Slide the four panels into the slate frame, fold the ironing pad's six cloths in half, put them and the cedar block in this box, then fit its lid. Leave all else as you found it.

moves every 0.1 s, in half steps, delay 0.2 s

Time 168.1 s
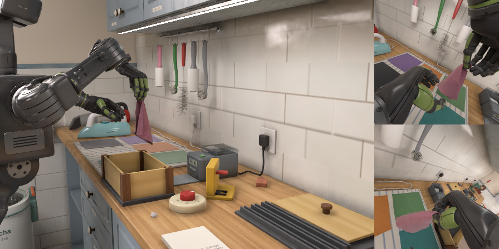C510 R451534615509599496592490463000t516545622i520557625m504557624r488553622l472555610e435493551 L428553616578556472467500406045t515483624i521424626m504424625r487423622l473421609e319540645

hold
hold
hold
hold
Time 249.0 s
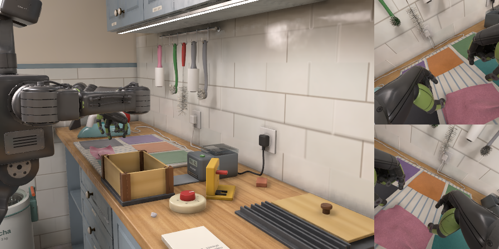C510 R428575627492597523590497544028t515517624i515577625m506543574r490540566l479539560e458530544 L414575656513597479410503456027t515482624i515424625m506457574r490460566l479461559e310536644

R566498530500500502500 L568496530500500502500
R563498528500500502500 L564496530500500502500
R557498525500500502500 L557496525500500502500
R548496521500500502500 L548496521
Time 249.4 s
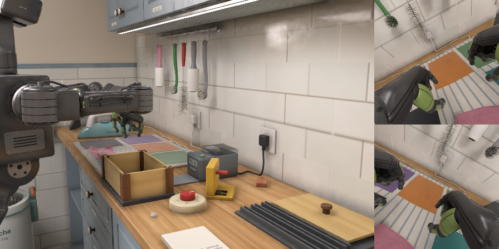C510 R443575634490597522590499544028t515517624i515577625m506543574r490540566l479539560e459529542 L428575664511597478410500456027t515482624i515424625m506457574r490460566l479461559e327538646

R533496515 L535498515
R522496509 L522498509
R511498502 L509496503
L502496498
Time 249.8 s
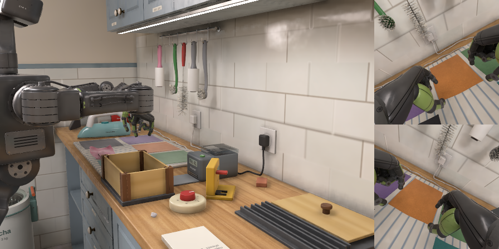C510 R451575638489597522590500544028t515517624i515577625m506543574r490540566l479539560e459529543 L437575668510597478410500456027t515482624i515424625m506457574r490460566l479461559e337539646

R499498496
hold
L502498498
R504500501500500502500 L506500499498500500500e512494500
R511504506 L512504500
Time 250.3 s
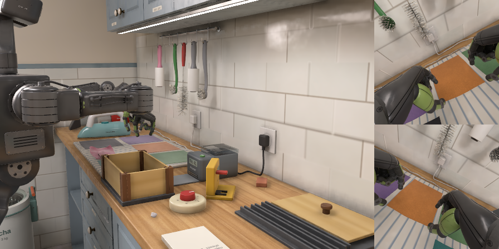C510 R451575638489597522590500544028t515517624i515577625m506543574r490540566l479539560e459529543 L437575668511597478410500456027t515482624i515424625m506457574r490460566l479461559e337539646

R518510511502500502500 L523508504498500498500
R525514516507502503500 L531514505496500499500
R532516523507502503500 L540516508494500499500
R537518527507500503500 L544518511493500497500
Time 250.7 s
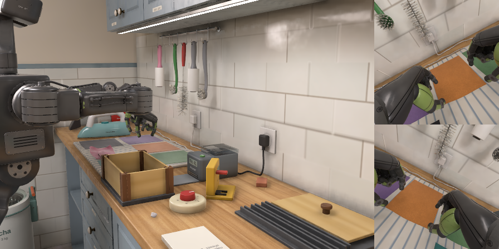C510 R455578641488596524590501544028t515517624i515577625m506543574r490540566l479539560e458531543 L442577669511596475410499456027t515482624i515424625m506457574r490460566l479461559e343539645

R537520529507500505500 L547520513493500497500
R535520529507502505500 L546522511495500497500
R532526525507502503500 L542524510495500497500
R527532518506500501500 L534530509
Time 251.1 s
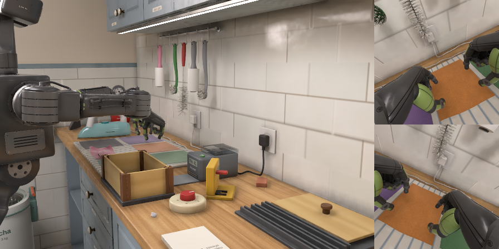C510 R463582649484595528590502543028t515517624i515577625m506543574r490540566l479539560e455534546 L452582672513594470410498457027t515482624i515424625m506457574r490460566l479461559e356541642

R520534509 L523532504
R512532502 L512532500
R504524499 L504524499
R500516498 L499516496
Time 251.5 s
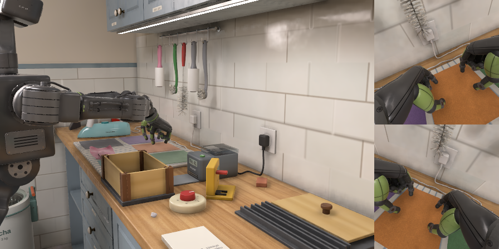C510 R468590652484594530590502544028t515517624i515577625m506543574r490540566l479539560e451538549 L458590674513594469410498457027t515482624i515424625m506457574r490460566l479461559e366543637

L497508494
R499500494
hold
hold
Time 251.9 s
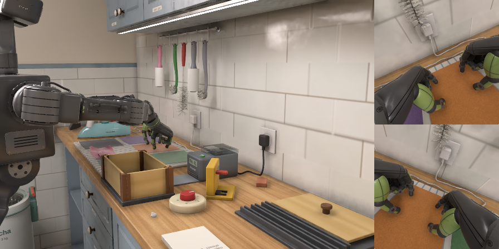C510 R468593652484594530590501544028t515517624i515577625m506543574r490540566l479539560e450540549 L458593674513594469410499457027t515482624i515424625m506457574r490460566l479461559e366544636

hold
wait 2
L497494494
hold
hold
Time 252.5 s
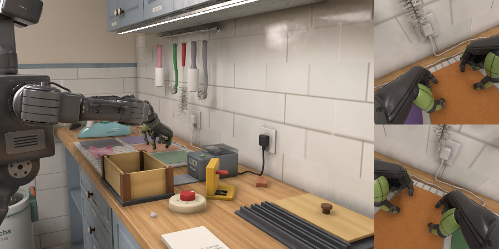C510 R468593652484594530590501543028t515517624i515577625m506543574r490540566l479539560e450540549 L458592674514594469410499457027t515482624i515424625m506457574r490460566l479461559e366544637

hold
R499498496
R498502498 L499502494
R498504498 L499504494
R497506496 L499504494
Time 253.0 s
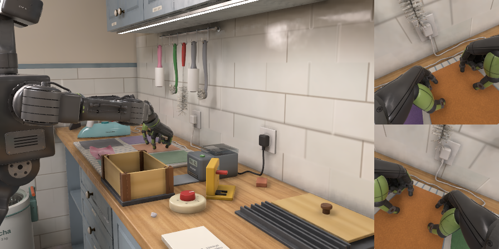C510 R468593652484594531590501543027t515517624i515576625m506543574r490540566l479539560e450540549 L458593674514594469410499457027t515482624i515424625m506457574r490460566l479461559e366544637

R497506496 L501504494
L501506492
R498508498 L501508492
hold
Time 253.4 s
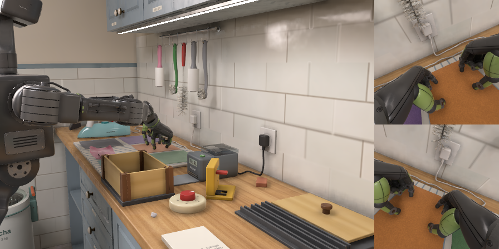C510 R468593653485594531590500543027t515517624i515576625m506543574r490540566l479539560e449540549 L458593674514594469410499456027t514483624i515424625m506457574r490460566l479461559e366545636

hold
Lt501500501
hold
R495506497
Ri500501501 Lt502500500
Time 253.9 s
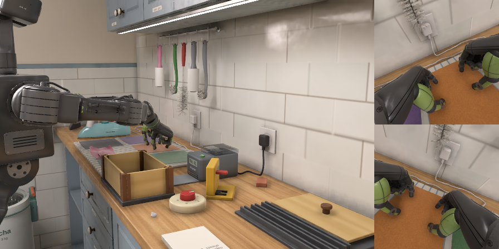C510 R468593653485594531590500543027t515517624i515576625m506543574r490540566l479539560e449540550 L458593674514594469410499456027t514482624i515424625m506457574r490460566l479461559e367544636

hold
Ri499501500
R495508497500500500500i499501500 L499508494498500502500
Lt502500500
R497506496
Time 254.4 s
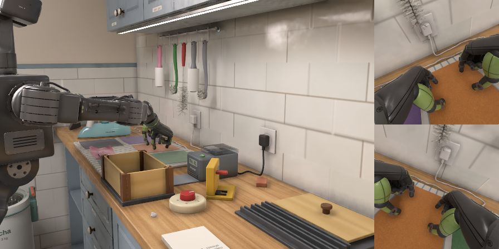C510 R468593653485594531590500543028t515517624i515576625m506543574r490540566l479539560e449540550 L458593674514594469410499457027t515483624i515424625m506457574r490460566l479461559e368544636

Lt499500500
Li499499501
hold
Ri501500500
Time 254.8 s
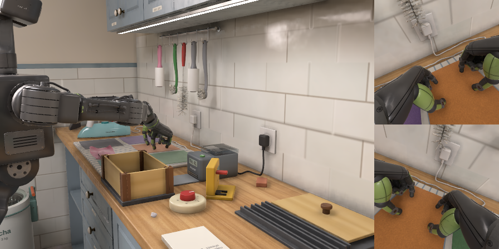C510 R468593653486594531590499543028t515517624i514576625m506543574r490540566l479539560e449540550 L458593674514594469410499456027t515483624i515425625m506457574r490460566l479461559e368544636

Li500498501
hold
R497506496500500500500 L497508494500500500500i500497500
Rt499500501
R498508498 L497508494
Ri500500501 Li500497500
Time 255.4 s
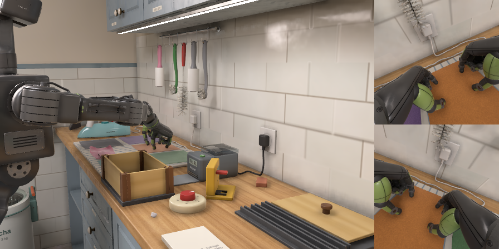C510 R468593652486594532590499543027t516518625i515577625m506543574r490540566l479539560e449540549 L458593674515594469410500456027t515482624i515424625m506457574r490460566l479461559e366545636

R497508496500498498500t499500500
Ri499500500 Lt500501500
Rt498499500
Ri500499499
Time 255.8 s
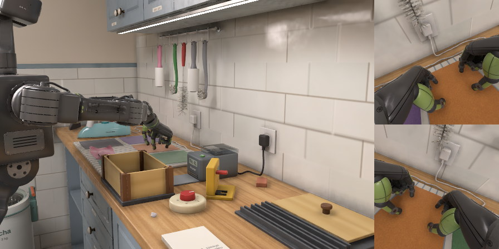C510 R468593652486594531590499544027t516518625i515577626m506543574r490540566l479539560e449540549 L458593674514594469410499456027t515482624i515424625m506457574r490460566l479461559e367545636

Rt499504499i500494499 Lt500497500i500502500
Rt500511498i501488498m500500498r500501498l500500498 Lt501490499i501509499m500500498r500500498l500500498
Rt501517497i502483497m500500497r500500497 Lt501484497i502516497m500500497r500500497
Rt501517497i502486497m500500497r500500497l501500497 L499508494t501483496i502517496m500500497r500500497l501500497
Rt500514497i501490498m500500497r500500497 Lt500486497i501513497m500500497r500500497
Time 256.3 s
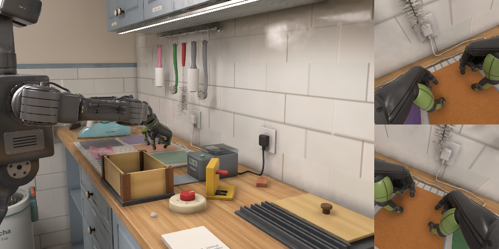C510 R467593652486594531590499544013t516526623i516565624m506543572r490540564l479539558e449540549 L458594674514594469410499456016t516475623i516432624m506457572r490460564l479461558e367545636

R499498496500500500500t497490502i498511503m500500502r500500502l500500502 L499498496i500506499m500500497r500500497l501499498
R499496496t497484503m500500502r500501503 Lt499495500i500503500m500500497r500500497l500500498
Rt497482503i498513502m500501503l500500502 Lt499496500i500503500m500500497r500500497l500500498
Rt498488502i499509501m500500502r500500502l500500501 Lt500495499i500505499m500500497r500500497l500500498
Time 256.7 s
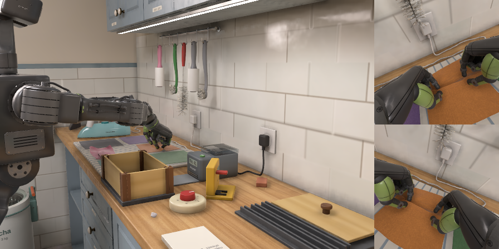C510 R468593653486594531590499544015t515525624i515567625m506543572r490540565l479539559e450540549 L458594673514594469410499456000t517462621i517444622m506457568r490460560l479461555e367545636

Rt498491501i499507501m500500502 Lt500494499i500506499m500500497r500499497l500499498
Lm500500497l500499498
Rt498495501i500499500 Lt499500501i500500501m500499498
Rt499499501i500498500 Lr499499499l500499499
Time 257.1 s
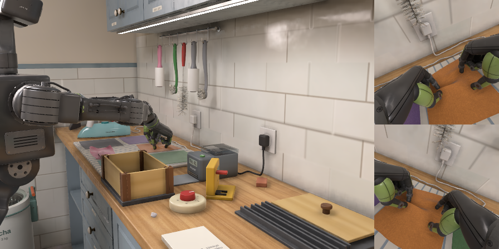C510 R468593653486594531590499544025t515518625i515574626m506543574r490540566l479539559e450540549 L458594674514594469410499456000t516462622i516444623m506456564r490459557l479460552e366545636

Rt500507499i501493499m500500499r500500499 L499500496t500494499i501506499m500499500r499498500
R497506496t501515497i502486497m500500497r500500497l500500498 L499502494t501489496i502511496r500498500
R499506496500500500500t501522494i502482495m500500497l501500497 L499504494t500488496i502512496r500499499
Rt501518495m500500497r500500497 Lr500499499
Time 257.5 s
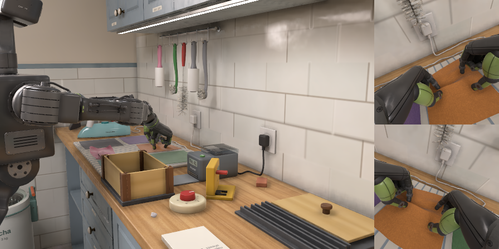C510 R467593653485594531590499544011t516527624i516563624m506543572r490540564l479539558e449540549 L458594674514594469410499456000t516461623i517445624m506455563r490457557l478459551e367545636

R502502498t501511497i501492498m500500497r500500497l501501497 L501506494m500500499
R500500498t500501501i500500501m500500497r500500497 Lt500487496
R498502498t499494503i499506503m500500497r500500497l500500498 Li501512495
R498504498m500500497l500500498 L499506494
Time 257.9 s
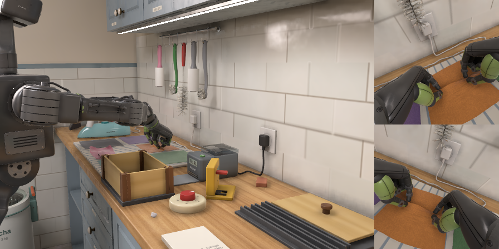C510 R467594653486594531590499544000t516539621i517555622m507543569r491540561l479540555e449540550 L458594674514594469410499456000t517461623i517445624m506455563r490457556l478459551e367545636

Ri499504502m500501498r499501499 Li502512495
R498506498t499496502i499502501m500501500l500501500
Rt499495502i499503501m500500502r500501501l500500501
Rt499495502i499504502m500499508r500500507l500499506
Rt500498501i500502501r500499506
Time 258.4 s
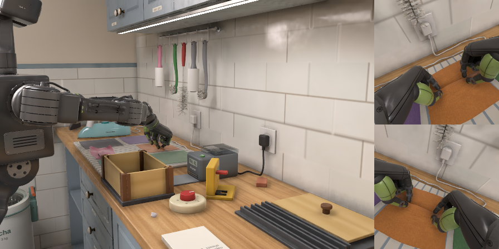C510 R467593653486594531590499544000t516538622i516557623m507544566r490541560l479541554e449540550 L458594673514594469410499456000t516461623i516445624m506455562r490457556l478459551e367545636

Rt500505499i501495499m500500502r500500502l500500502
R497506496t501511497i502490496m500500497r500500497l501500497
Ri502490496l501500497
Rt500510496i501490496m500500497r500500497l501501498
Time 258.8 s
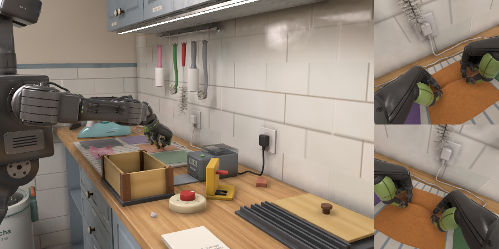C510 R467593653486594531590499544000t516540622i517555623m507543571r490540564l479540557e449540550 L458594673514594469410499456000t516461623i516445624m506455562r490457556l478459551e367545636

Rm500500497r500500497l500500498
Rm500500497l500500498
Rm500500497r500500497l500500498
Rm500500497l500501498
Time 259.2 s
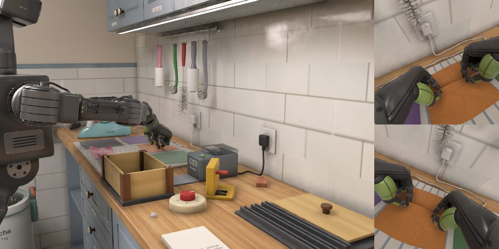C510 R467593653486594531590499544000t516540622i516555623m507543568r490540560l479540554e449540550 L458594673514594469410499456000t516461623i516445624m506455562r490457556l478459551e367545636

Rm500500497r500501498l500501498
Rm500501498
Rt501510497m500501498r500501499l500501499
Rr499501499l500501499
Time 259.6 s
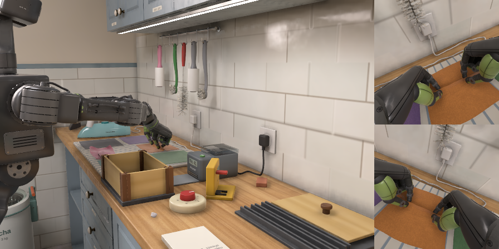C510 R467593653486594531590499544000t516540622i516555623m507544563r490541557l478541552e449540550 L458594673514594469410499456000t516461623i516445624m506455562r490457556l478459551e367545636

Rm500501499
Rt501510496i502489496r500501499
Rr500501499
Rr500501499
Rt501511496
